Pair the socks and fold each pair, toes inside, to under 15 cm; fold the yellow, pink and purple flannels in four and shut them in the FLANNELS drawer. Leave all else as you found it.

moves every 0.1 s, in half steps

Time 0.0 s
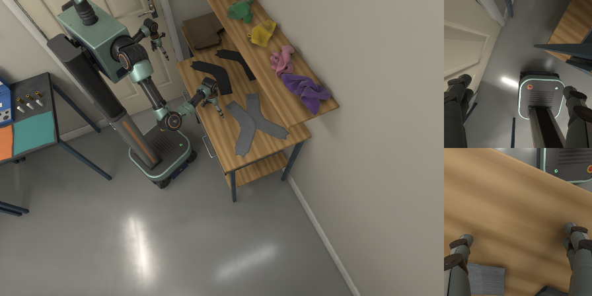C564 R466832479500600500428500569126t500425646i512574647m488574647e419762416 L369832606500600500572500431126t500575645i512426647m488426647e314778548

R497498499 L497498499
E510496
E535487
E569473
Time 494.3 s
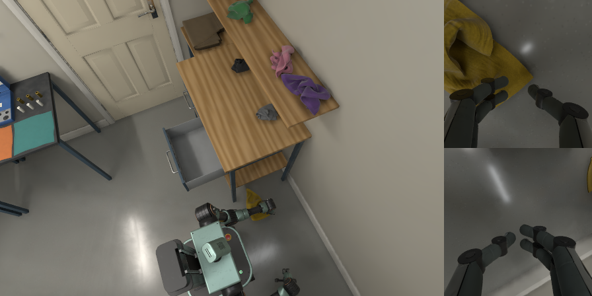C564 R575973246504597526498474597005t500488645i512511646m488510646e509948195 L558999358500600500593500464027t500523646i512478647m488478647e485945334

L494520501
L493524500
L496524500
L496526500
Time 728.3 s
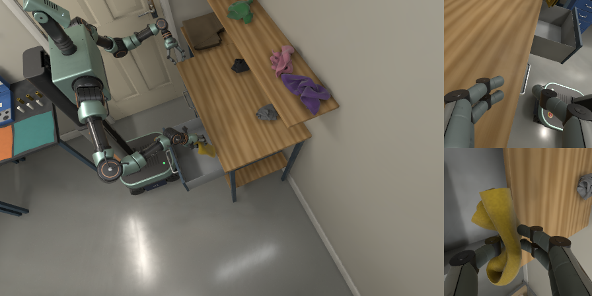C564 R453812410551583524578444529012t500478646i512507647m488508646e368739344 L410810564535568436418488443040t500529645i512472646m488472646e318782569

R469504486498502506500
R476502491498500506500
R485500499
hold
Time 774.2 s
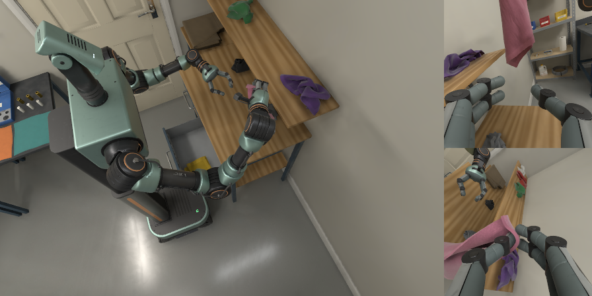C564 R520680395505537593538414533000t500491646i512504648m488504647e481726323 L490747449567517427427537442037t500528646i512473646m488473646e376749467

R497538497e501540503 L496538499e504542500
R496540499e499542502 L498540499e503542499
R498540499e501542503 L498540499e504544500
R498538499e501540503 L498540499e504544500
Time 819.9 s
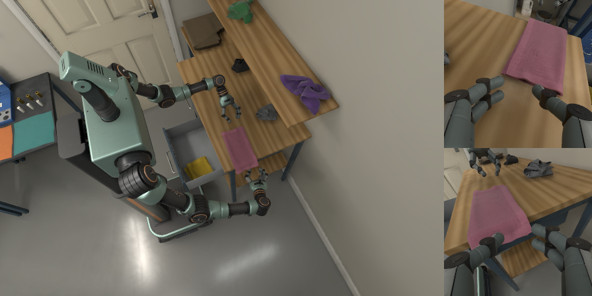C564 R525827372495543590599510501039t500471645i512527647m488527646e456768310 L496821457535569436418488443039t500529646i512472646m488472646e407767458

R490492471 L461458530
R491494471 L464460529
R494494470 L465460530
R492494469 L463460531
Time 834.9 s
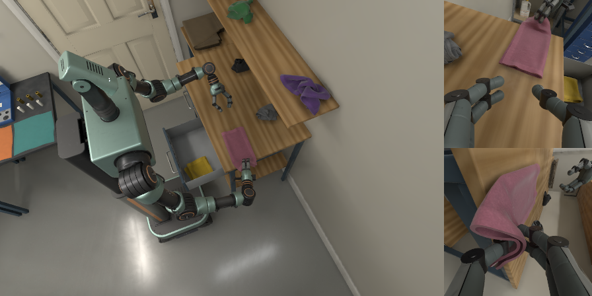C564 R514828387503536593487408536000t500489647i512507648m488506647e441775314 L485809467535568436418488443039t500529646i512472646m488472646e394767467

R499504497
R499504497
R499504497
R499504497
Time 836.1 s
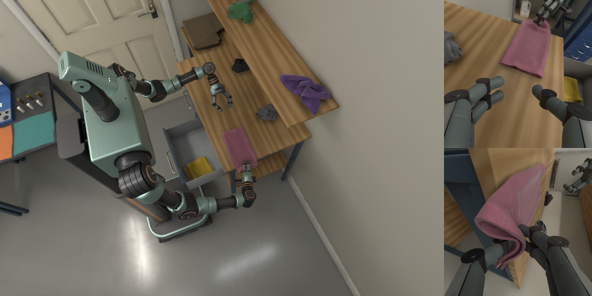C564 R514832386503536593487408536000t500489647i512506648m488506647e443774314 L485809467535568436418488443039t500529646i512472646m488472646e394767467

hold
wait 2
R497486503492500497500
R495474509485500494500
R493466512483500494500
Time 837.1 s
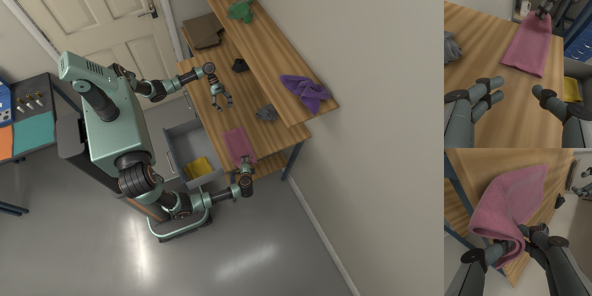C564 R513822389506553584480418553000t500489647i512506648m488506647e436776315 L485809467535568436418488443039t500529646i512472646m488472646e394767467

R493468512485498494500
R494468515484498496500
R493470519486498497500
R492472521488498498500
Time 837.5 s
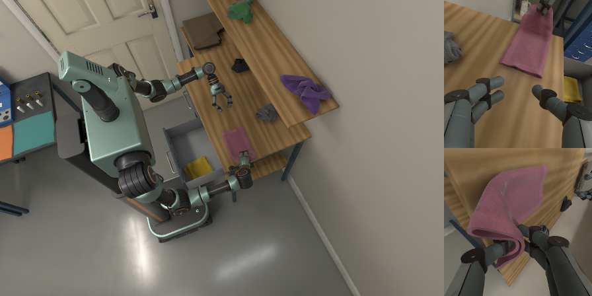C564 R512816393506562578477424561000t500489647i512506648m488506647e434777319 L485809467535568436418488443039t500529646i512472646m488472646e394767467

R490474520488498498500
R490472520486498497500
R490472520487498495500
R491472518489498496500
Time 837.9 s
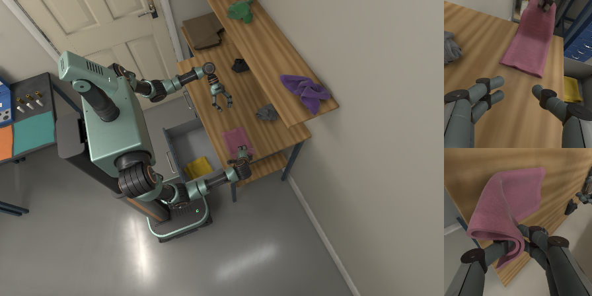C564 R511811397507569572475431568000t500489647i512506648m488506647e432777326 L485809467535568436418488443039t500529646i512472646m488472646e394767467

R491474518488498498500
R494484511
R497492503
hold
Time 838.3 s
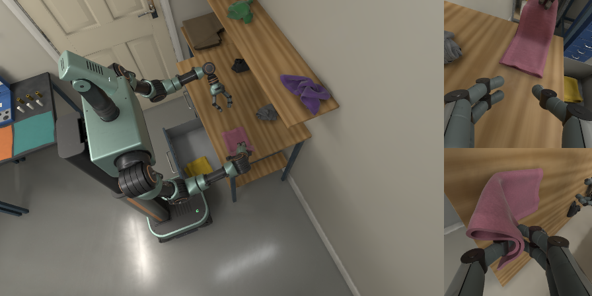C564 R510808399507572569474434571000t500489647i512506648m488506647e431776331 L485809467535568436418488443039t500529646i512472646m488472646e394767467

R499498497
hold
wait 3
L499496497
R499496497e503508503 Le503508503
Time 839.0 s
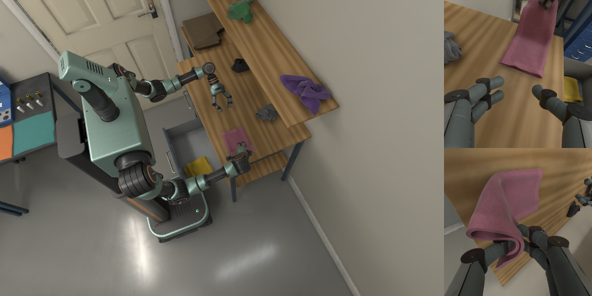C564 R510808399507572569474434571000t500489647i512506648m488506647e432776331 L485809467535568436418488443039t500529646i512472646m488472646e394767467

Re505518504 Le500516504
Re506526507 L498496499e500524506
Re506532507 Le501528509
Re508536507 Le501532509
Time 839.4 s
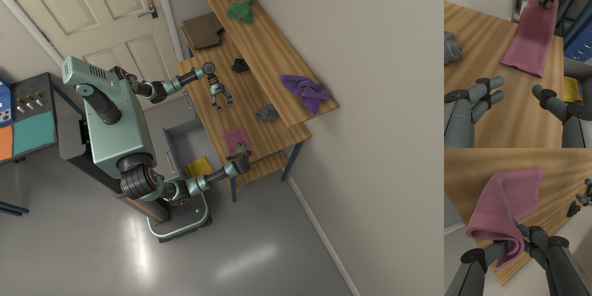C564 R510808399507572569474434571000t500489647i512506648m488506647e432781331 L485809467535568436418488443039t500529646i512472646m488472646e393772469

Re510536508 Le501534509
Re510534508 Le503532510
R498498499e510530508 L499498497e504528508
Re508524507 Le504524506
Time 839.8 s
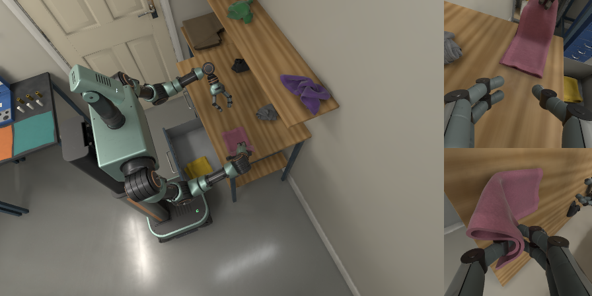C564 R510808399507572569474434571000t500489647i512506648m488506647e434789333 L485809467535568436418488443039t500529646i512472646m488472646e393779470

R498500499e507518505 L499500497e505518504
Re505510504 L498498499e503508503
hold
hold
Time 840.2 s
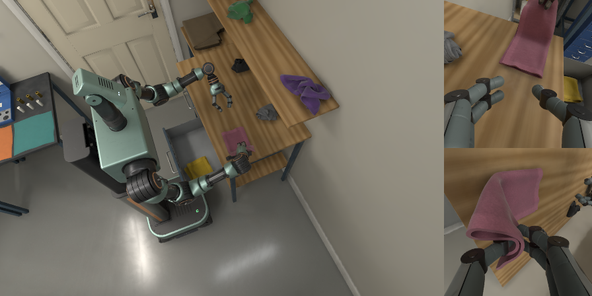C564 R510808400507572569474434571000t500489647i512506648m488506647e434791333 L485809467535568436418488443039t500529646i512472646m488472646e393781471

hold
hold
R500500496
hold
R500498496 B500501500
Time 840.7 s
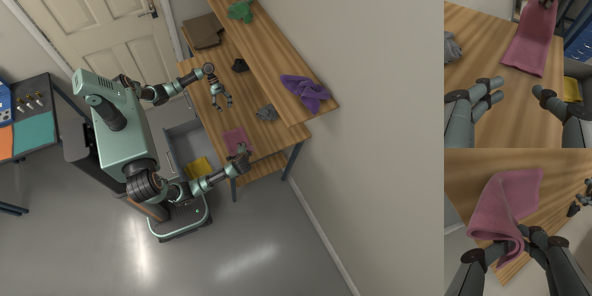C564 R510809399507572569474434571000t500489647i512506648m488506647e434791333 L485809467535568436418488443039t500529646i512472646m488472646e393781471

R500498494 B500502500
R500498494 B500503500
R500498494 B500504500
R501498492 B500504500
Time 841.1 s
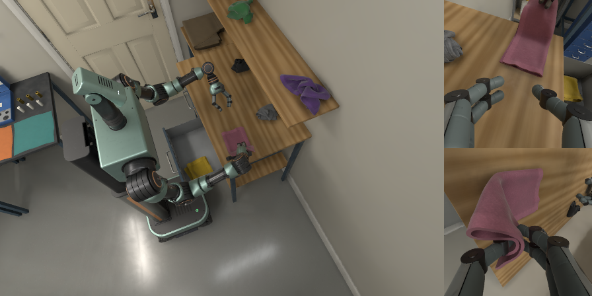C564 R510809399507572569474434571000t500489647i512506648m488506647e435792333 L485809468535568436418488443039t500529646i512472646m488472646e393781472

R502498490 B500505500
R502498488 B500505500
R503498486 B500506500
R502498488 B499506500
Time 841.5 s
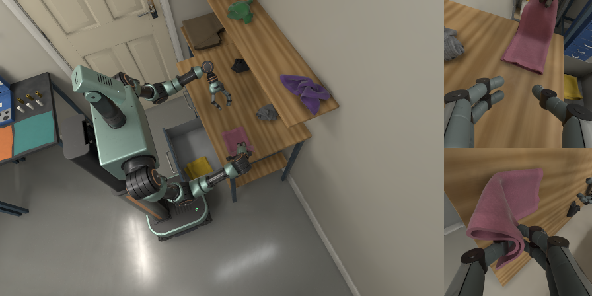C564 R510808399507572569474434571000t500489647i512506648m488506647e435792333 L484809470535568436418488443039t500529646i512472646m488472646e392781474

R505498487 B499507500
R504498484 B500507500
R504498482 B500508500
R506500483 B500508500
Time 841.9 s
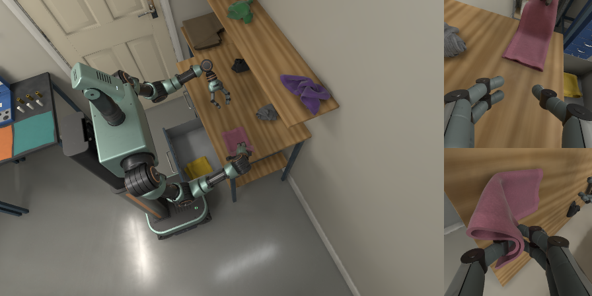C564 R510808399507572569474434571000t500489647i512506648m488506647e435792332 L482809473535568436418488443039t500529646i512472646m488472646e391781477

R506500483 B500509500
R504498482 B500509500
R506498479 B499510500
R506498479 B499510500
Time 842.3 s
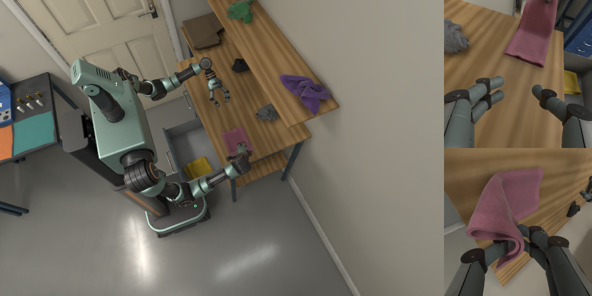C564 R510809399507572569474434571000t500489647i512506648m488506647e435792331 L481809477535568436418488443039t500529646i512472646m488472646e389781481

R506498479 B500511500
R508498477 B500512500
R508498477 B499512500
R508498477 B499512500
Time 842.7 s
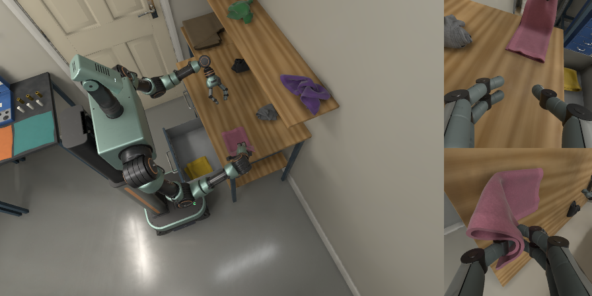C564 R510809399507572569474434571000t500489647i512506648m488506647e435791331 L479809481535568436418488443039t500529646i512472646m488472646e387781485

R508498473 B500513500
R508498473 B500513500
R510498474 B499514500
R510498474 B499514500
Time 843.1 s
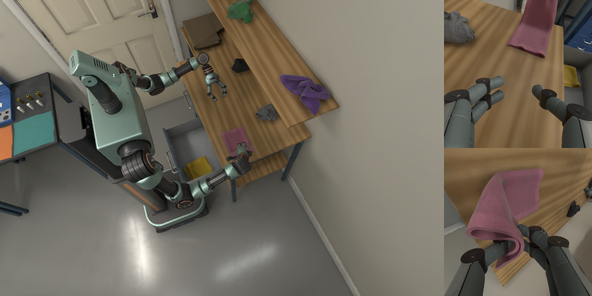C564 R510809399507572569474434571000t500489647i512506648m488506647e435790330 L477809487535568436418488443039t500529646i512472646m488472646e385781490

R508498473 B500514500
R509498471 B500514500
R509500471 B499515500
R511498470 B499516500
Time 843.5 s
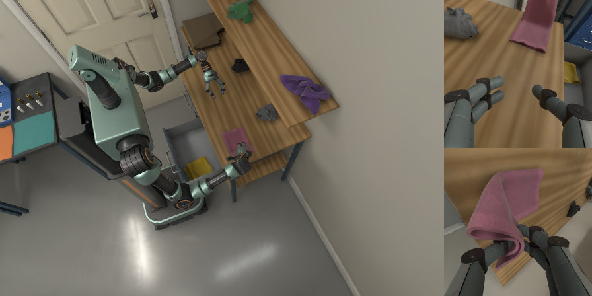C564 R510809399507572570474434570000t500489647i512506648m488506647e435789329 L475809492535568436418488443039t500529646i512472646m488472646e383781496

R509498469 B500516500
R509498469 B500516500
R511500470 B499516500
R512498468 B499517500
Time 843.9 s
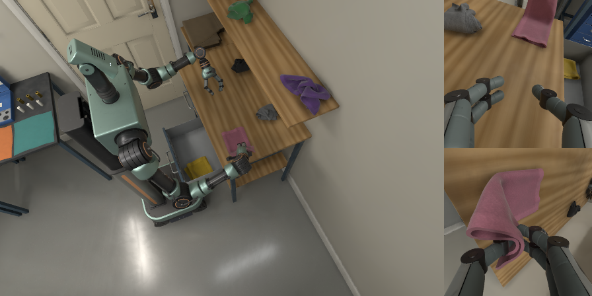C564 R510809399507572569474434571000t500489647i512506648m488506647e434786329 L472809499535568436418488443039t500529646i512472646m488472646e380781502

R510496467 B499517500
R510498467 B500517500
R512500468 B499517500
R513498466 B499518500
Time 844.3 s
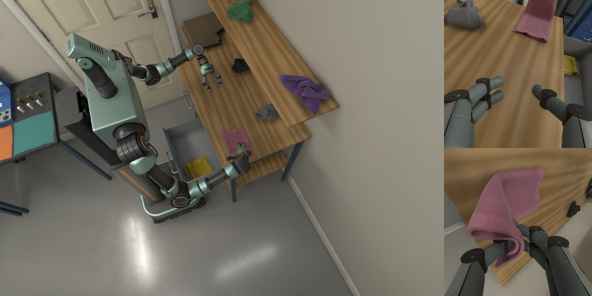C564 R510809399507572569474434570000t500489647i512506648m488506647e433784330 L469809505535568436418488443039t500529646i512472646m488472646e378781509

R513498466 B499518500
R511496466 B500518500
R512498468 B500518500
R513498464 B499518500
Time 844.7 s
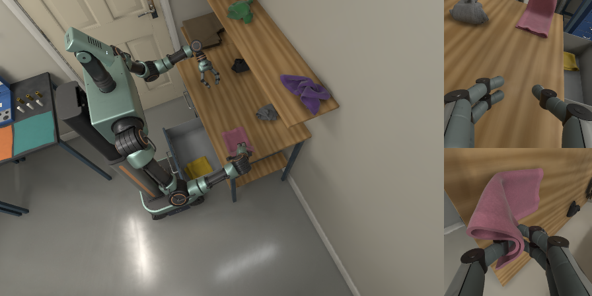C564 R510809399507572570474434570000t500489647i512506648m488506647e432780331 L466809512535568436418488443039t500529646i512472646m488472646e375781516

R513498466 B499518500
R511498466 B499518500
R511498466 B500518500
R513498466 B500518500
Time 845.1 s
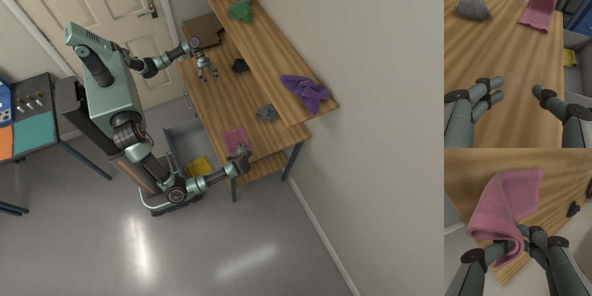C564 R510808399507572570474434570000t500489647i512506648m488506647e431777334 L463809519535568436418488443039t500529646i512472646m488472646e372781523

R513498466 B499519500
R512498468 B499518500
R511496466 B499518500
R511496466 B500518500
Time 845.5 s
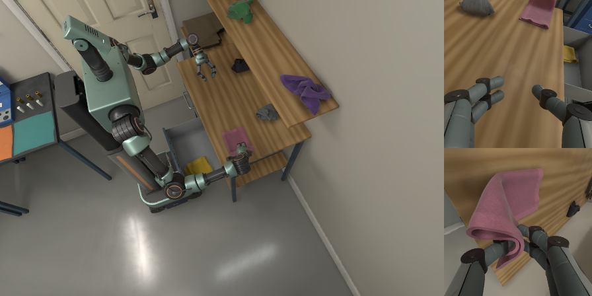C564 R510809399507572570474434570000t500489647i512506648m488506647e429774337 L460809526535568436418488443039t500529646i512472646m488472646e369781530

R513498466498500499500 B499518500
R512498468 B499518501
R510498467 B499518500
R511498466 B500518500
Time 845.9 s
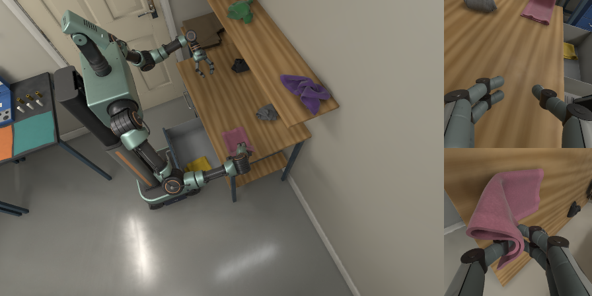C564 R510808399507572569474434571000t500489647i512506648m488506647e428771342 L457809534535568436418488443039t500529646i512472646m488472646e366781537

R512498468 B500517500
R512498468 B499517500
R512498468 B499517500
R510498467 B499517500
